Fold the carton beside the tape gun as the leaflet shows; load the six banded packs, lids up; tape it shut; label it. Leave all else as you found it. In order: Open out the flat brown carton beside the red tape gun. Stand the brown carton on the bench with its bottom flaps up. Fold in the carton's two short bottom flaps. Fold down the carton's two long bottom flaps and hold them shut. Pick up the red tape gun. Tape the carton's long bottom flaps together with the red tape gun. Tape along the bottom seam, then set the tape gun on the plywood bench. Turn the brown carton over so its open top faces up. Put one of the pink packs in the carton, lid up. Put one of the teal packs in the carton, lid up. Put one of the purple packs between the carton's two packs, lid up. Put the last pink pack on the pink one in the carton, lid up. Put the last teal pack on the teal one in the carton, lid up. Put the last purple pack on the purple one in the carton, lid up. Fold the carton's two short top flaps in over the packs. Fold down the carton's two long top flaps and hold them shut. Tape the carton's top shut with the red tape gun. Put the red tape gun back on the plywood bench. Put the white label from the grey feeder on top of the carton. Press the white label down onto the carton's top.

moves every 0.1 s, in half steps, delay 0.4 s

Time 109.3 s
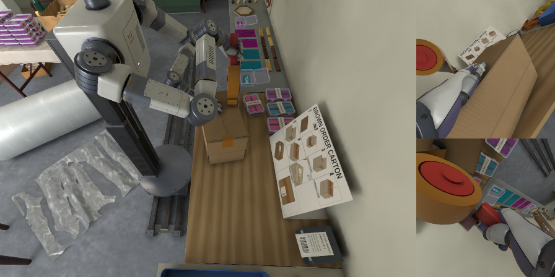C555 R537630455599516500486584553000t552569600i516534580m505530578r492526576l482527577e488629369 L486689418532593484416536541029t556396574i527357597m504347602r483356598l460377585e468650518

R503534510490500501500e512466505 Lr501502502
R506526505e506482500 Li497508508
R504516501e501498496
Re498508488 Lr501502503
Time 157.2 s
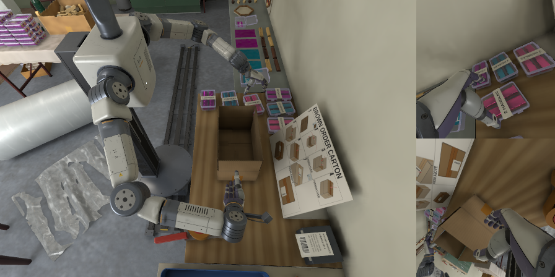C555 R519685329504502600512599498070t515504624i521589625m504589625r488590622l473589609e434648300 L558698466503599488402500481096t515512623i521399626m504394625r487393622l472396602e480645533

L489500555500492500500 B500495481
L487500562500492500500 B500495479
L485500563500490500500 B500495478
L486500565500490500500e471484542 B500494477
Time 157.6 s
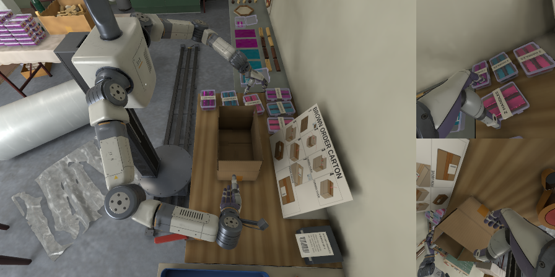C555 R516686324507502600512599497070t515504624i521589625m504589625r488590622l473589609e430648298 L558698465503599488402500481096t515512623i521399626m504394625r487393622l472396602e480645533

L485500569501490502500 B500494477
L487498569501490502500 B501494476
L486500565500490500500 B501495477
L487502562500490500500 B500495479
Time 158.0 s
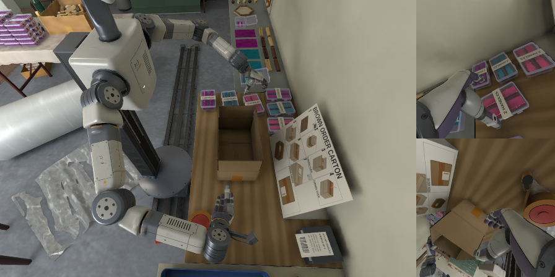C555 R509686315513502599512599497070t515504624i521589625m504589625r488590622l473589609e423648295 L558698465503599488402501482096t515512623i521399626m504394625r487393622l472396602e481644534

L486500558500492500500 B500495481
L486498552500492500500 B501495482
L492500542500494500500 B501496485
L495502533500496500500 B501497488
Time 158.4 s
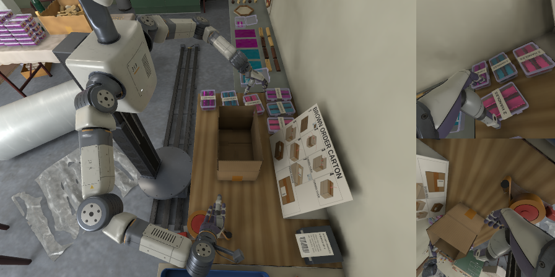C555 R501686304520502598511599496070t515504624i521589625m504589625r488590622l473589609e411648290 L558698465502599488402500481096t515512623i521399626m504394625r487393622l472396602e482640534

L495500525500498500500 B501498492
L496500516500498500500 B500499495
L498500507
hold
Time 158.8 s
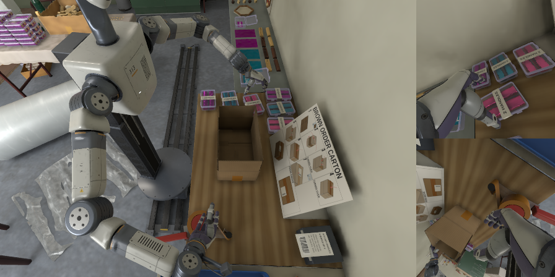C555 R495686298525502597511599495070t515504624i521589625m504589625r488590622l473589609e405648288 L558698465503599488402500482096t515512623i521399626m504394625r487393622l472396602e483639533

hold
hold
hold
hold
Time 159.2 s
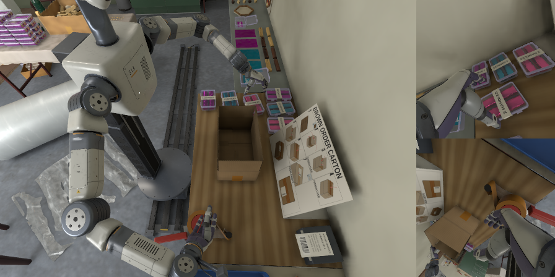C555 R494685297525502597511599495070t515504624i521589625m504589625r488590622l473589609e404648287 L558698465503599488402500482096t515512623i521399626m504394625r487393622l472396602e483638533

L496538495
L497574489
L495592489
L501576496
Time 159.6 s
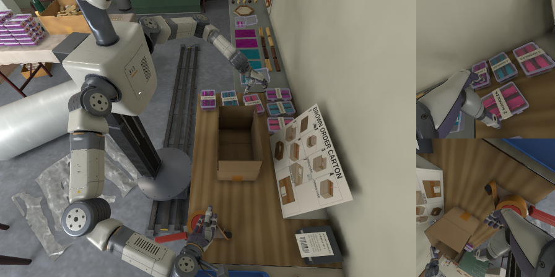C555 R494686297525502597511599495070t515504624i521589625m504589625r488590622l473589609e404648287 L558698465502599488402500482096t515512623i521399626m504394625r487393622l472396602e483638533

L500562500
L498550501
L498530499
hold
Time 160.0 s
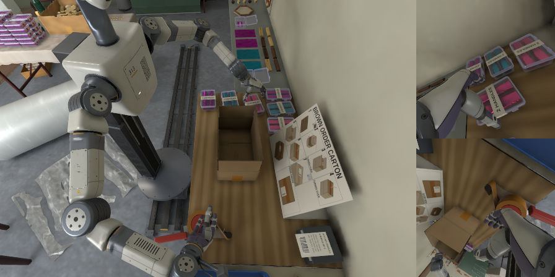C555 R494686297525502597511599495070t515504624i521589625m504589625r488590622l473589609e404648287 L557712463502599488402500482096t515512623i521399626m504394625r487393622l472396602e483644530

Li500495499
Li501494498
Li500496499
hold
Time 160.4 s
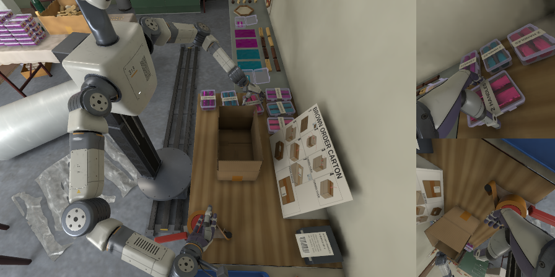C555 R494686297525502597511599495070t515504624i521589625m504589625r488590622l473589609e404648287 L557719463502599488402500482096t515512623i521398625m504394625r487393622l472396602e482647529

Lt500495501i500509502m500506500r500506500l500504502
Lt500489501i500512501m500512500r500512500l500509505
Lt500487501i500511500l500508504
Lt500499501i500495499m500511500r500511500l500506503
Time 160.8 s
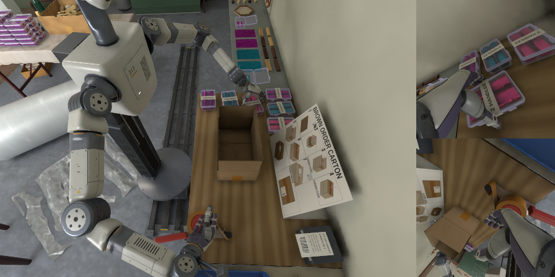C555 R494686297525502597511599495070t515504624i521589625m504589625r488590622l473589609e404648287 L557719463502599488402500482096t515512623i521394624m504394625r487393622l472396602e482648529

Lt500492502i500498501m500499500r500501500l500501500
Lt499482503i500503502m501500500r500501500
L500500500t499472502i500511502m501500500
Lt499477502m500504500r501502500
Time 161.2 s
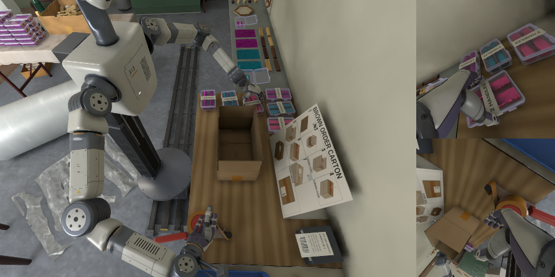C555 R494686297525502597511599495070t515504624i521589625m504589625r488590622l473589609e404648287 L557719463502599488402500482088t516506624i521403625m504403625r487403622l472404606e482648529

Lt498479501m500506500r501504501
Li500509502
Lt497480501
Lr500503500
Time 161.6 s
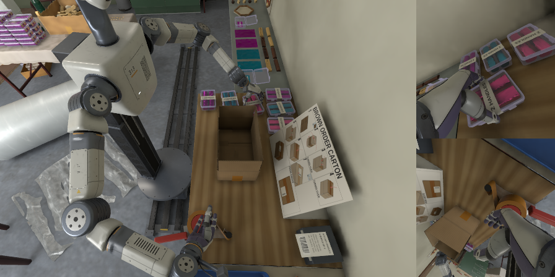C555 R494686297525502597511599495070t515504624i521589625m504589625r488590622l473589609e404648287 L557719463502599488402500482088t517503625i521400626m504401625r487402621l472405607e482647529

L500494500
L500462500e503478510
L499424496500504500500
L495398485500512500500
L487392471500522500500
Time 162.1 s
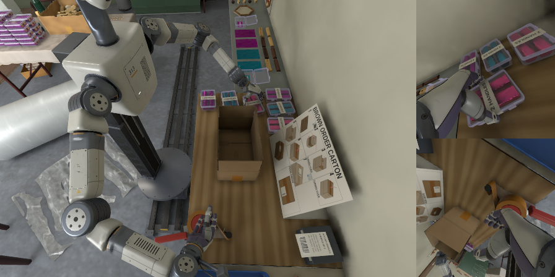C555 R494686297525502597511599495070t515504624i521589625m504589625r488590622l473589609e404648287 L557719463502599488402500482087t516503625i521401626m504402625r487402622l473405607e482647529

L482392460500532500500r501504501l499500500
L479392452500538500500
L478394446499542502500e512460505
L476392442498542501500e516458499
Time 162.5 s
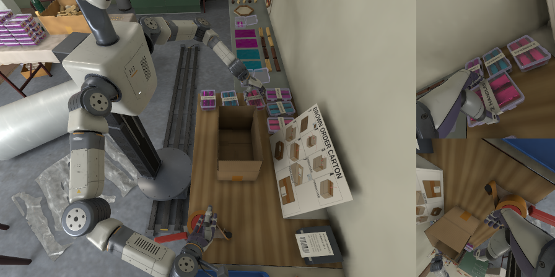C555 R494686297525502597511599495070t515504624i521589625m504589625r488590622l473589609e404648287 L557705462502599488401500486087t516503625i521401626m504402625r487402622l473405607e483642531

L477396444500542500500
L476402442500542500500t497480502r501503500
L475414439500542500500
L475430432501542502500
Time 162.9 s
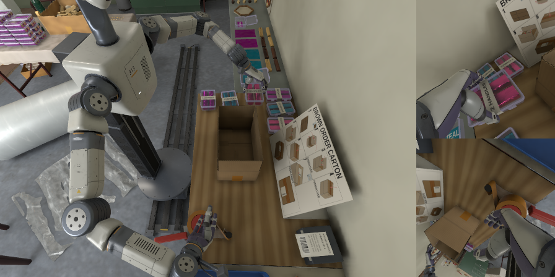C555 R494686297525502597511599495070t515504624i521589625m504589625r488590622l473589609e404648287 L552684452499599488401500512087t516503625i521401626m504402625r488402622l472405607e484635533

L476448426501542502500
L476464421498542501500
L475478416498542501500
L476488413498542501500e536502447
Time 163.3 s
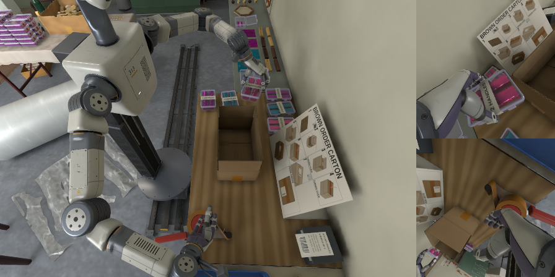C555 R494686297525502597511599495070t515504624i521589625m504589625r488590622l473589609e404648287 L547666441496599489408500539087t515504625i521401626m504402625r488402622l472405607e488629531

L475494409500542500500e538500440
L475498409500542500500e537502437
L475498409500542500500e535502435
L475498409498542501500e533508428
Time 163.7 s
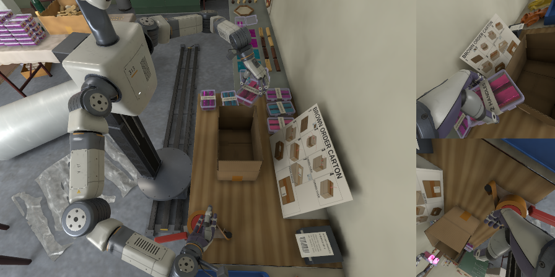C555 R494686297525502597511599495070t515504624i521589625m504589625r488590622l473589609e404648287 L542660424492599491425500566087t515504625i521401626m504402625r488402622l472405607e497628520

L475496409498542501500e530504426
L473498410500542500500t499480502i500508502r500504501
L473496410500542500500
L473496410500542500500
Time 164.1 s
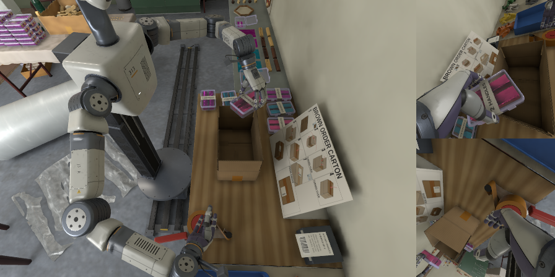C555 R494686297525502597511599495070t515504624i521589625m504589625r488590622l473589609e404648287 L537659408490599493443500582087t515504625i521401626m504402625r488402622l472405607e502628511

L475496409500542500500
L475496409498542501500r500502500
L475496409498542501500
L475496416498538499500
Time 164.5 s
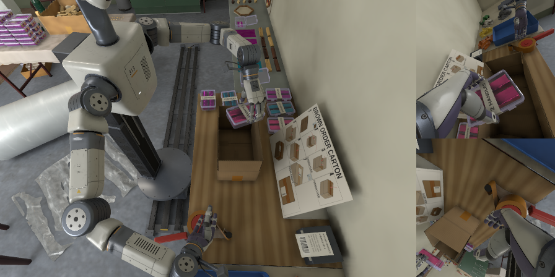C555 R494686297525502597511599495070t515504624i521589625m504589625r488590622l473589609e404648287 L532659391488599497468500595088t515504625i521400626m504402625r487402622l472405607e508629495

L483496443499526498500t500481502r501503500
hold
hold
hold
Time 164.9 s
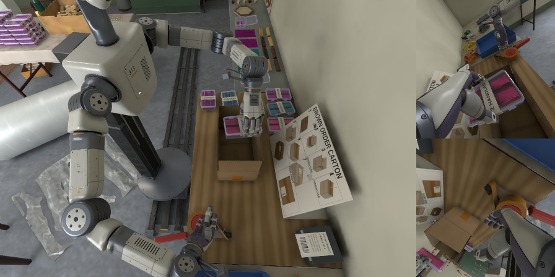C555 R494686297525502597511599495070t515504624i521589625m504589625r488590622l473589609e404648287 L527658372488599500499500600088t515504625i521400626m504402625r487402622l472405607e511629472

hold
hold
L499548496e497518503
L498594494
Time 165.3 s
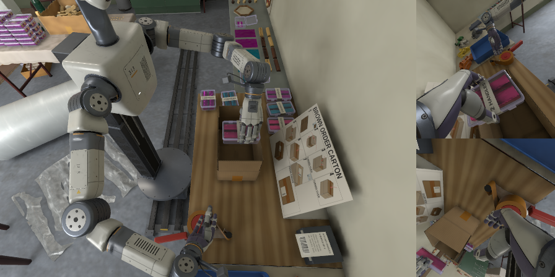C555 R494686297525502597511599495070t515504624i521589625m504589625r488590622l473589609e404648287 L526658369488599500504500600088t516504625i521400626m504402625r488402622l472405607e510629469

L499628496
L501624496
L500626494
L498622492e479554487
